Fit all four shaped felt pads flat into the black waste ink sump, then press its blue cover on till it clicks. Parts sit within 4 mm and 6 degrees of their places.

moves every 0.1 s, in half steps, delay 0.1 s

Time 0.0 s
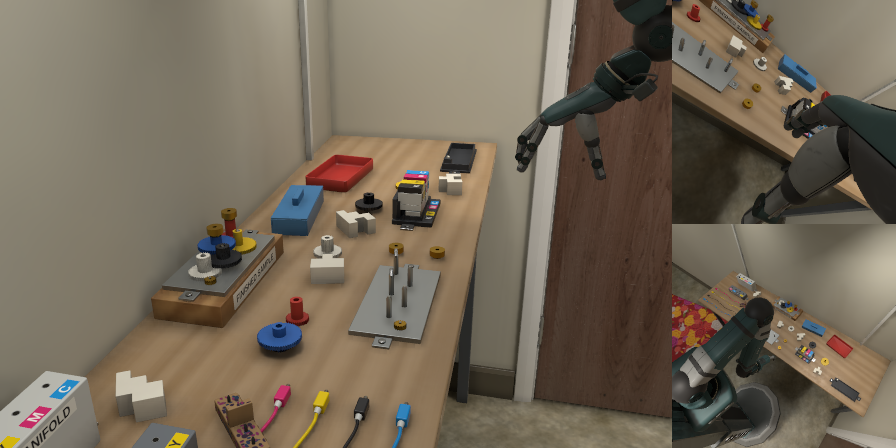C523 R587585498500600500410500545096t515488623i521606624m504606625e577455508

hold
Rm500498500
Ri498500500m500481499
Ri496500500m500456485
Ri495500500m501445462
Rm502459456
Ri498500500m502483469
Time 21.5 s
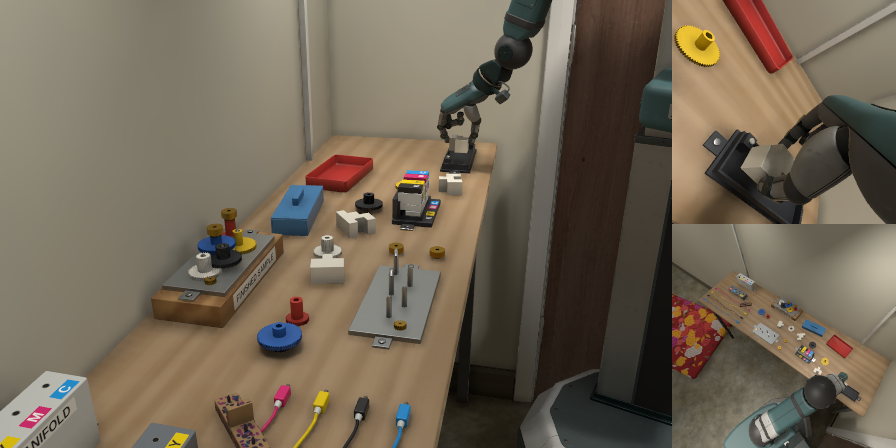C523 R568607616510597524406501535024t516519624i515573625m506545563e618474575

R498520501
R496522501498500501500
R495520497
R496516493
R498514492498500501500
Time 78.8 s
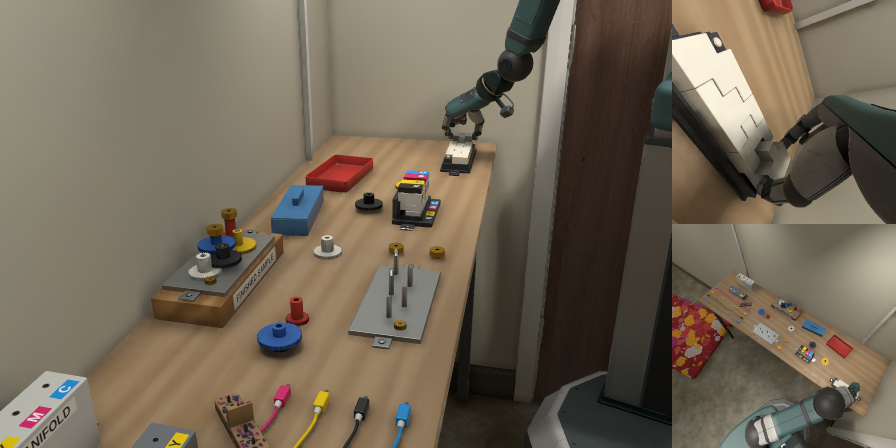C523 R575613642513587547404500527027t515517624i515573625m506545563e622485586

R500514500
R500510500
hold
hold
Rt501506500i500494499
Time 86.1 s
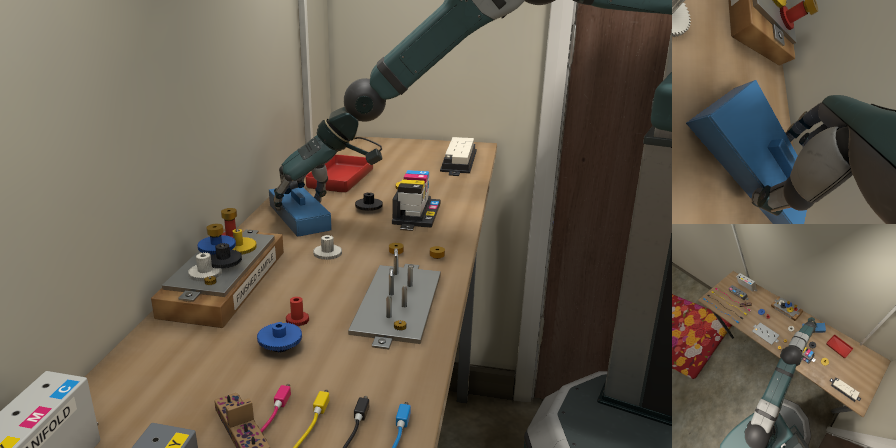C523 R480616549481590539410500456042t515508624i515586626m506544563e585514539

R503504497523478512500
R504504499518482511500
R502494499511490507500
R500476500505496503500
R503448503
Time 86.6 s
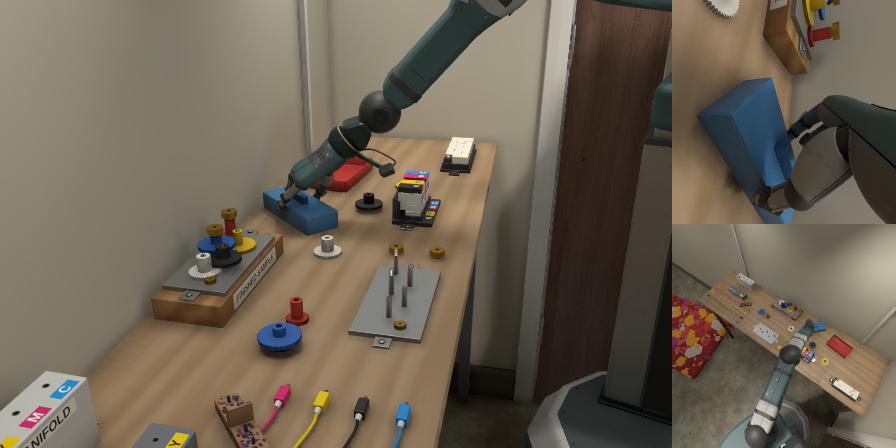C523 R480615548466581548418500443042t514508624i515586626m506544563e586511538

R512420511500502500500t501511500m500501500
R526410523497506499500
R541414535497508497500
R553432548497512497500
R565450559495514497500
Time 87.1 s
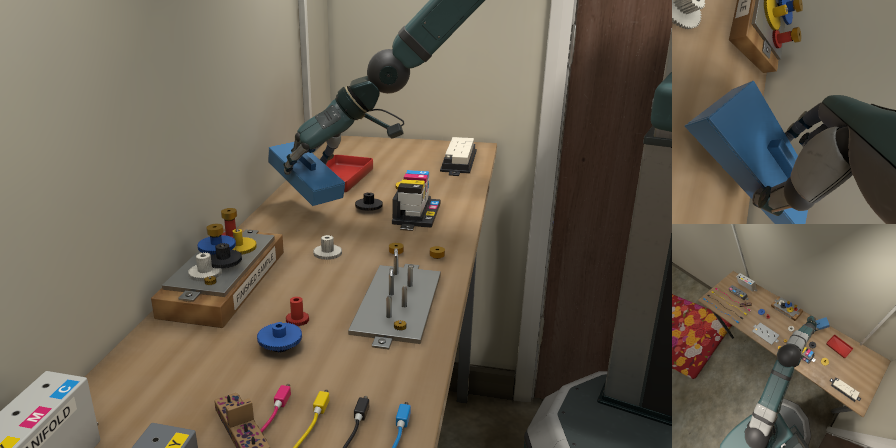C523 R487594554469582549415500447043t514508624i516586626m506545563e595491541

R571468566495516497500
R574484569495516497500
R577494572495518497500
R577498572495520497500
R577498572495520497500
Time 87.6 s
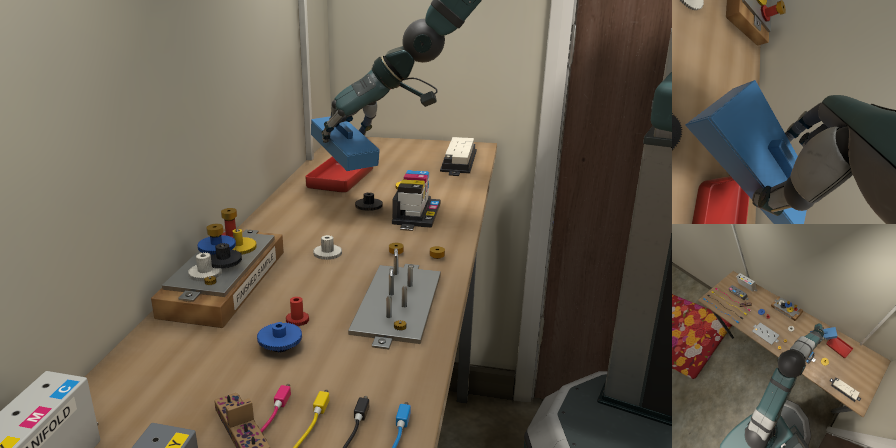C523 R507588572478584549408499461043t514508624i516586626m506545563e605478548

R575498573495520497500
R577500572495520497500
R577500572495520497500
R578500574495522497500t502511500
R578498574495522497500
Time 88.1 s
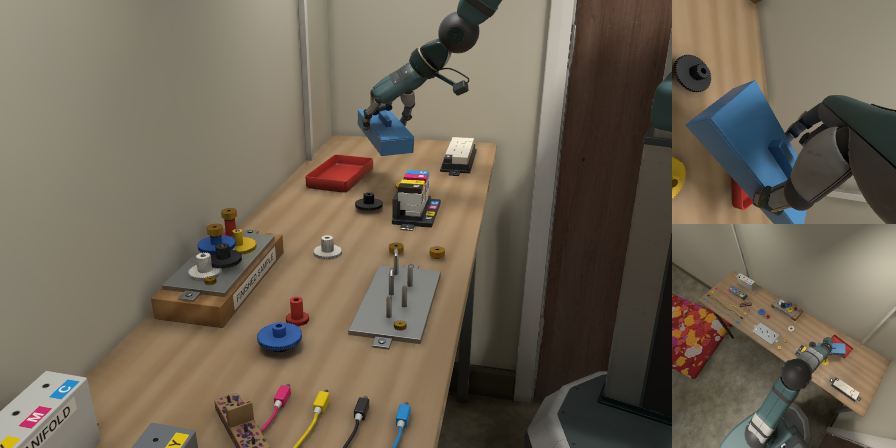C523 R528588590489587548402499479043t514508624i516586626m506545563e615472555

R577498572495522497500
R577498572496524499500
R578500574496524499500
R580502573496524499500
R579508571496526499500
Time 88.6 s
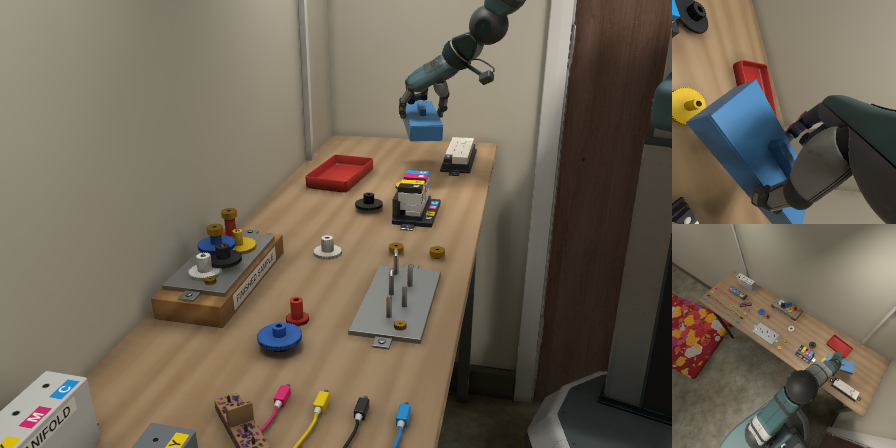C523 R550588609500589545400499502043t516508625i516586626m506545563e623468562

R577514572496526499500
R572528569496524499500
R565544561497520499500
R550550545497516499500
R529546526498510501500
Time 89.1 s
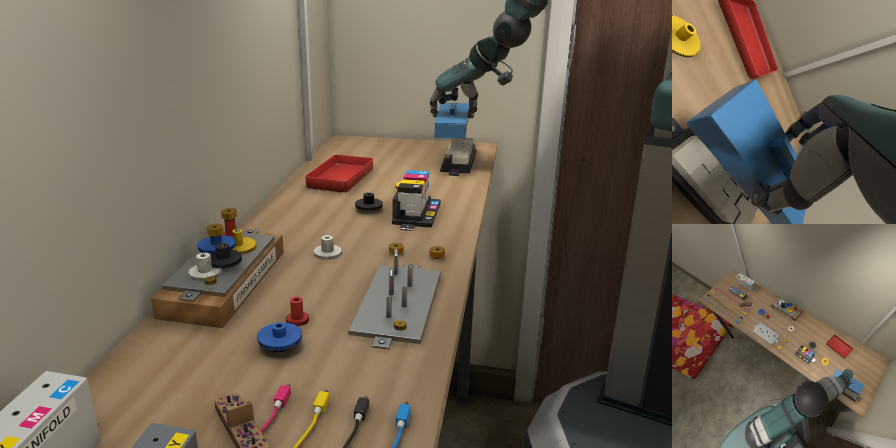C523 R569596626510591540403500523043t516508625i516586626m506545563e626471573

R512536513
R506524505
R503514501
R502506499500500500500
R500500500
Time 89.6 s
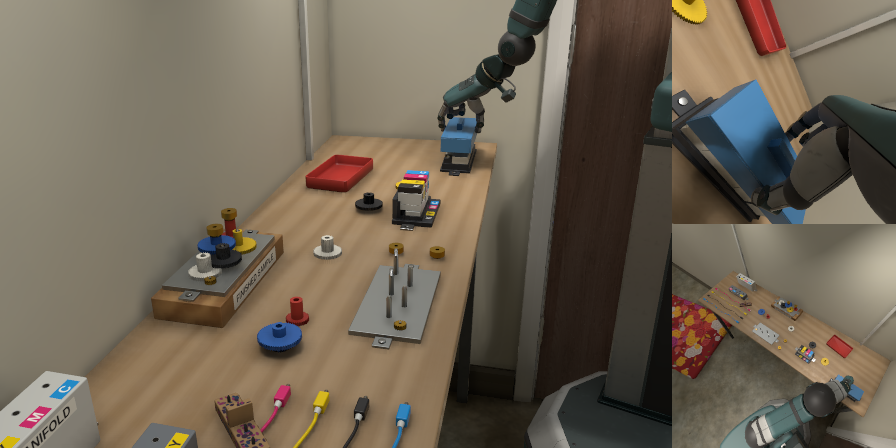C523 R572604628511591539403500526043t516508625i516586626m506545563e623475576

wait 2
R501502502
R501508502
R501516502
R500520500
R500520500
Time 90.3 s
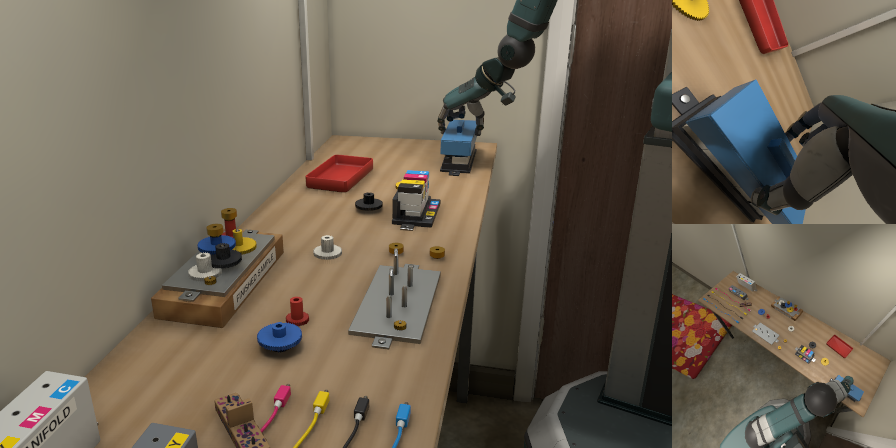C523 R572606629511591539404500526043t516508625i516586626m506545563e622478578

R500518500
R500516500
R498514501
R500512500502498499500
R501510497
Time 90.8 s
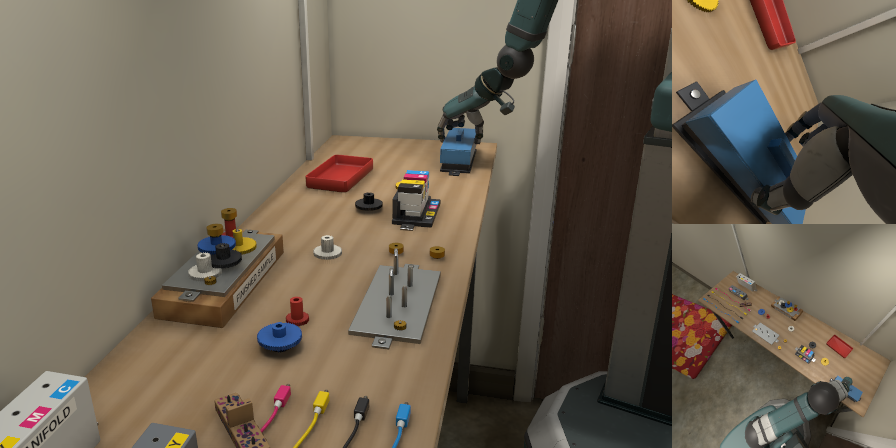C523 R571611629511591540403500526043t516508625i516586626m506545563e620481580

R499510498
R500510500
R500508500
R500506500
R500504500
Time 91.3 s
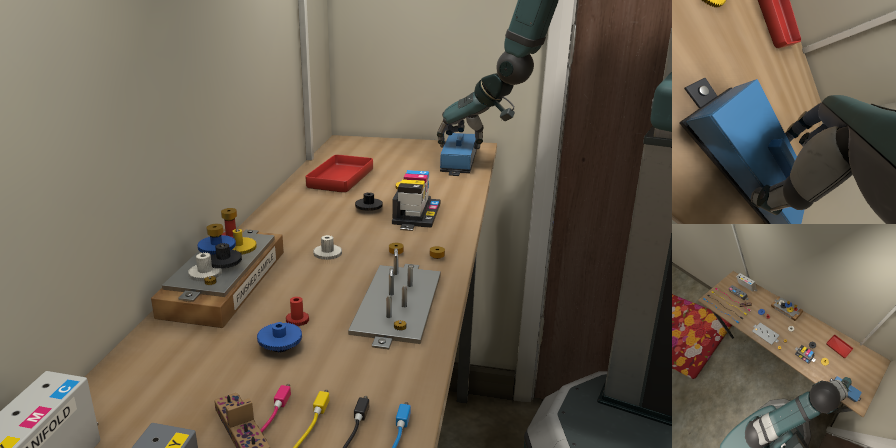C523 R571613629511591540403500525043t516508625i516586626m506545563e619483580

hold
Rt499512499
hold
Rt500517499i501484499
Rt501533494i502468494m500499502
R500502500t504550485i505451484
R500510500t504553483i506449482m500500501
R501520502t505554482i507448481m500500499
R500528500
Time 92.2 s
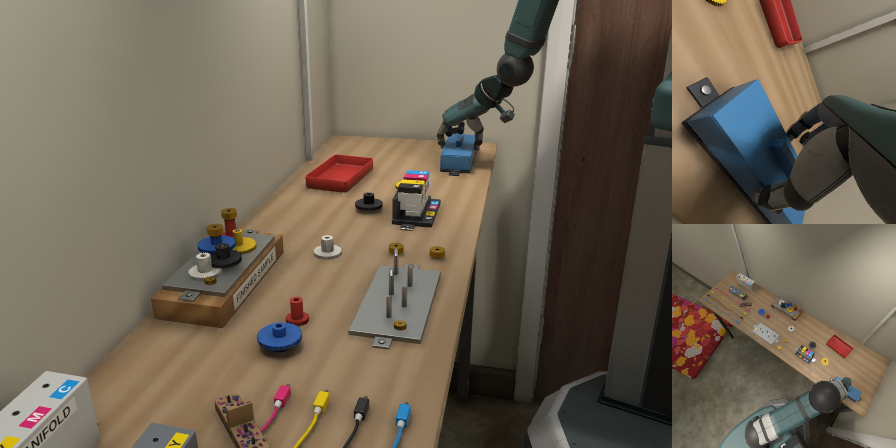C523 R572614629510591540403500525040t514510624i515585625m506545564e618483581

R499536503m500500499
R497540503
R497542503
R497544505
hold
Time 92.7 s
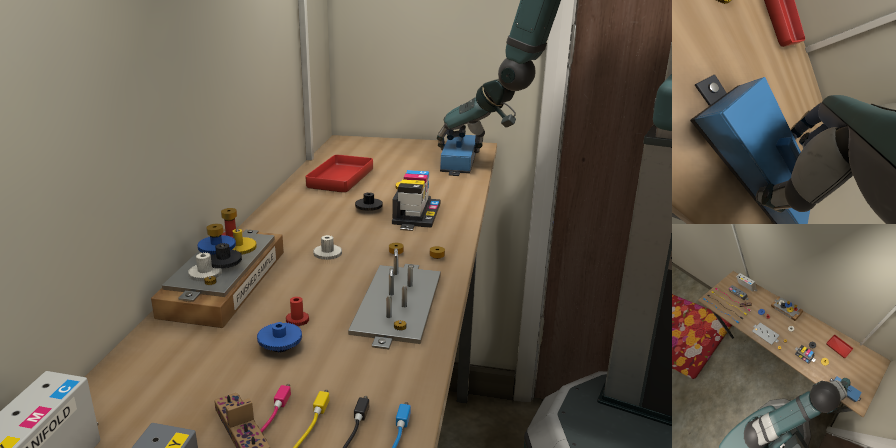C523 R572617629510591541403499525040t512511624i513586623m506545563e617486582

R497522503
R497510503
R494508502
hold
Ri509447484m500500499
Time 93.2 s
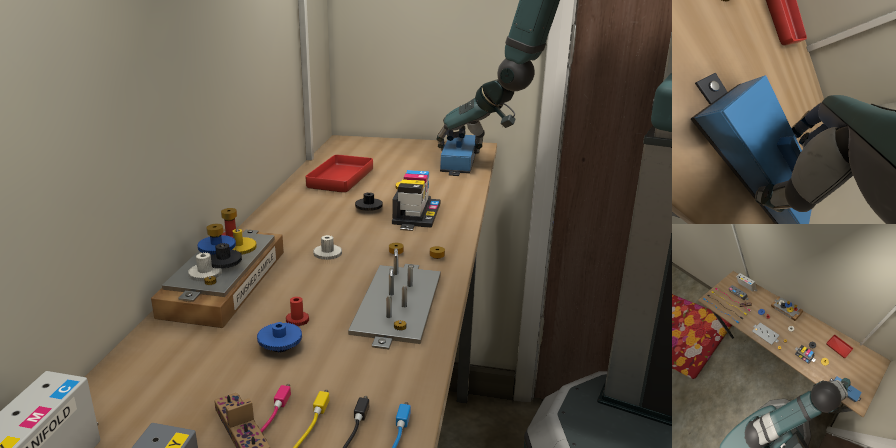C523 R572616629511591541403500525040t513511624i513587623m506545563e618485582

hold
R497508503t506549484i508449486
R497504503t506542488i507456490m500501499
R497502503t504535492i505463494m500501498
R496502501t503528495i503470497
Rt502520498i502479499m500501498
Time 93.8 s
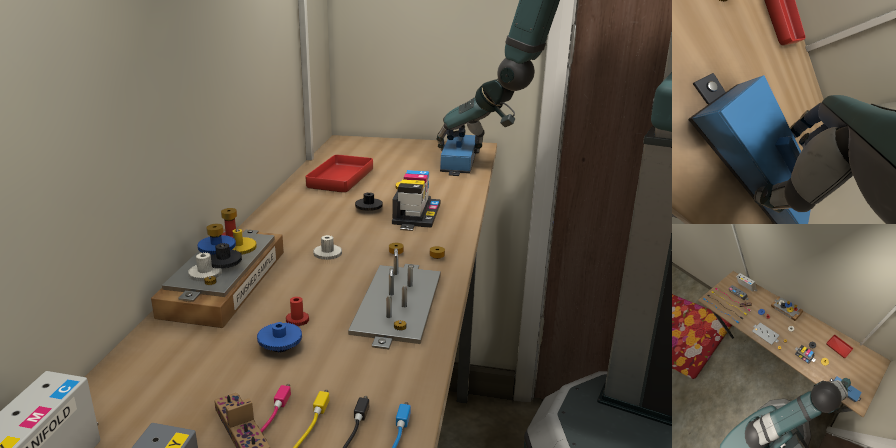C523 R572616629510591540403500526041t514509624i514585624m506546561e618485582

Rt502513500i502489501
Rt502509500i501493501m500500501
R501498502t502508500i501495501m500499503
R501496502t502507500i501495500m500498504
R501496502t502506500i501496500m500498504
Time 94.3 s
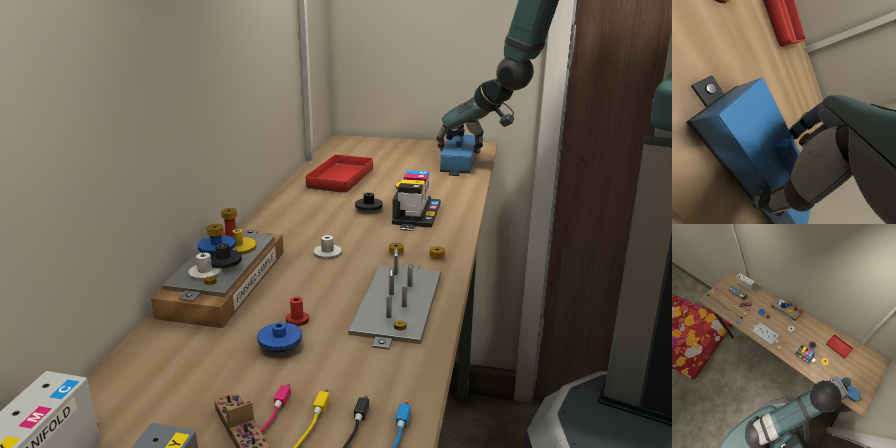C523 R571616629510591540403500525044t514506624i514585625m506545562e618484581

Ri501497500m500499504
Rt502506500m500499504
Rt501505500m500500504
Rt501504500i500498500m500500502
Rt500501500i500499500m500500499
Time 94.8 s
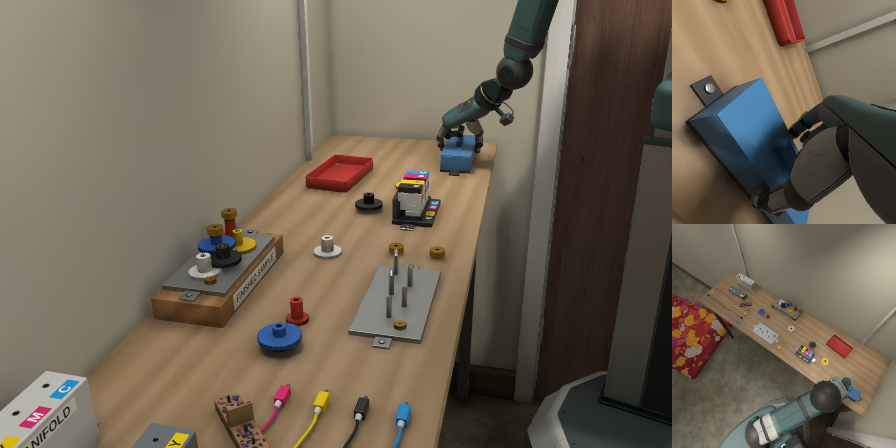C523 R571616629511591540403500525044t515506624i515586625m506544568e618484581

Rt500499500i500501500m500500497
Rt500497500i500503500m500500498
Rt500495500i500505500
R502500499t500489500i500511500m500500504
Rt500492500m500500506
Rt500496500m500500506
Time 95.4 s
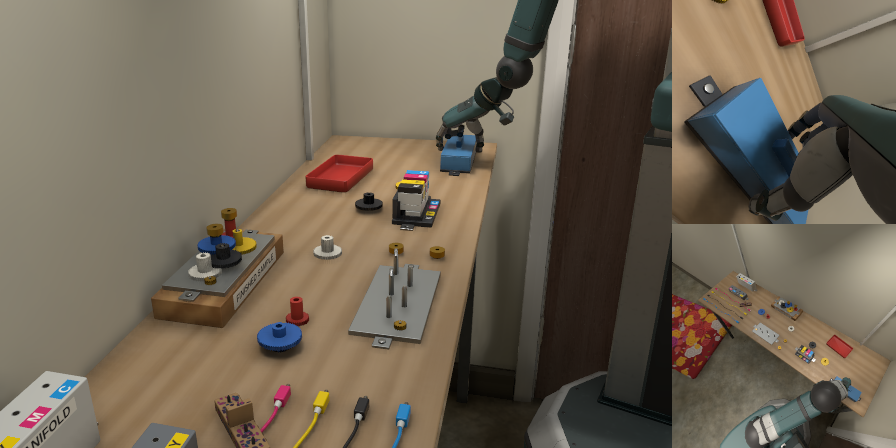C523 R571615629511591540403500525057t515497624i515595625m506544568e618484581

R500496500m500500504
R500480500
R501460497m500500502
R510438491
R519424481
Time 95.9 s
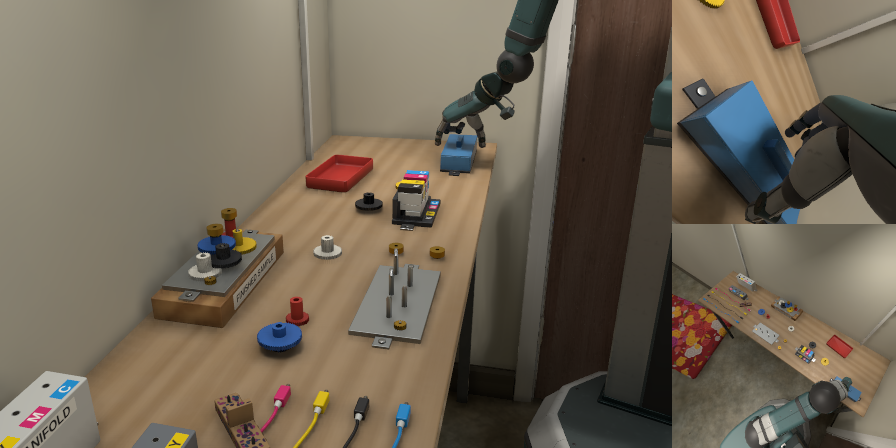C523 R572609628511591540403500525060t515495624i515598625m506543574e622478577

R529424472
R533434466
R531450471
R525466480
R513484489
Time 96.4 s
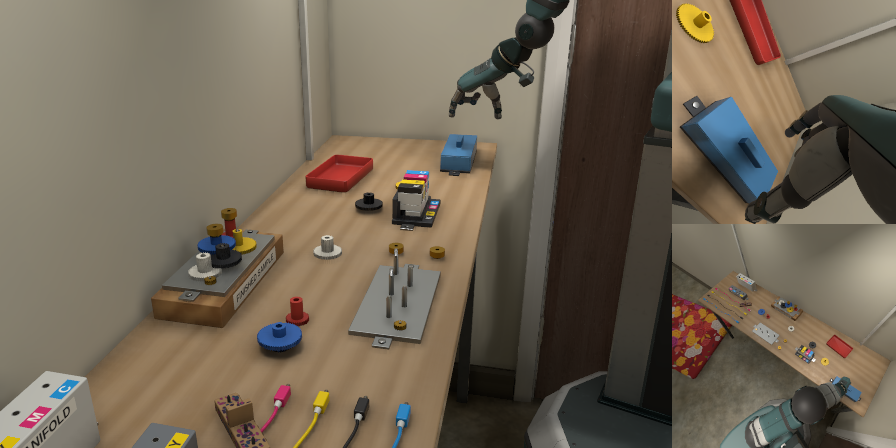C523 R579592621510591540403500525060t515495624i515598625m506543574e633464567

hold
hold
hold
R500498500
hold
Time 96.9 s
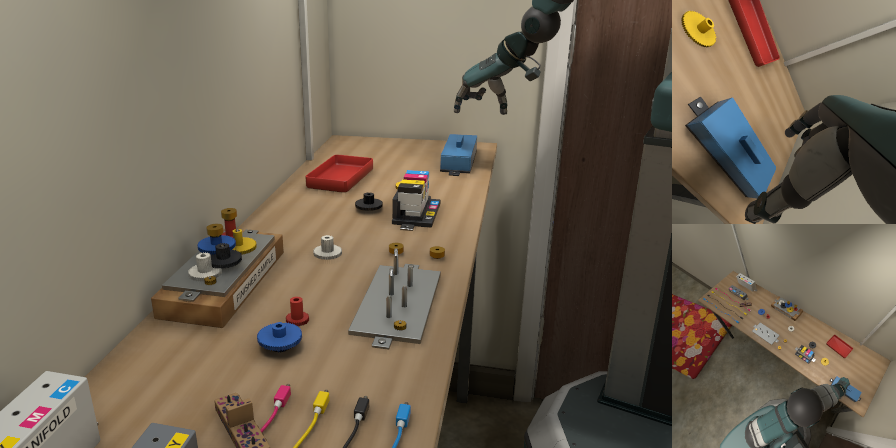C523 R580590620511591540403500525060t515495624i515598625m506543574e634463566

hold
hold
hold
hold
hold
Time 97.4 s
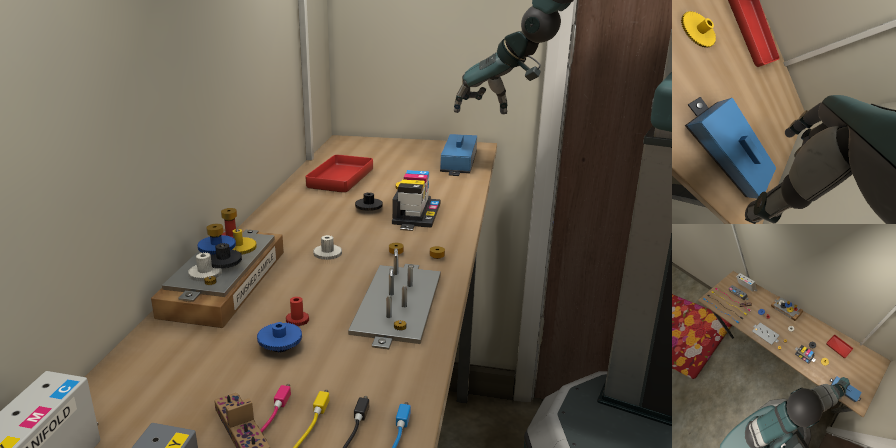C523 R580590620511591540403500525060t515495624i515598625m506543574e634463566

hold
hold
hold
hold
hold
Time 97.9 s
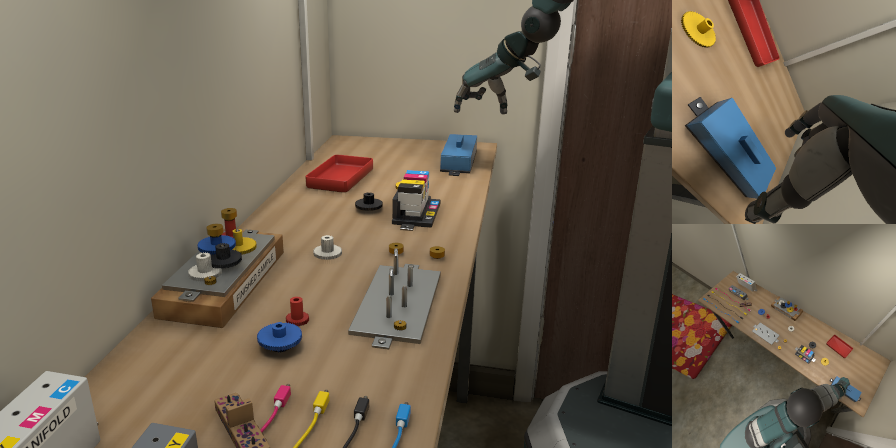C523 R580590620511591540403500525060t515495624i515598625m506543574e634463566

done
